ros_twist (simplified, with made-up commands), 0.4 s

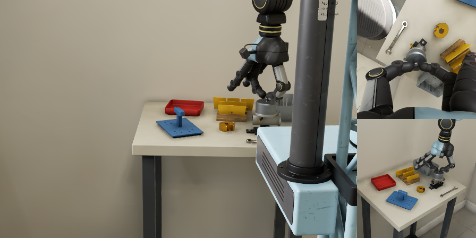R 633 108 961, 0 0 -100, 88 48 0, 10, tips 0 -18 158, 30 120 161, 0 16 160, -30 124 157. Camera -935 483 1426, 95 -8 -31, -8 -100 1

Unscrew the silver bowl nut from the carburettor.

twist: {linear: {x: 0.002, y: -0.002, z: 0.001}, angular: {x: -0.01, y: 0.02, z: -1.87}}
gripper: {position: 0.011}
thumb: {thumb_x: 0.000, thumb_y: 0.000, thumb_z: 0.000}
index: {index_x: 0.000, index_y: 0.006, index_z: -0.003}
middle: {middle_x: 0.000, middle_y: 0.000, middle_z: 0.000}
ring: {ring_x: 0.000, ring_y: 0.001, ring_z: -0.004}
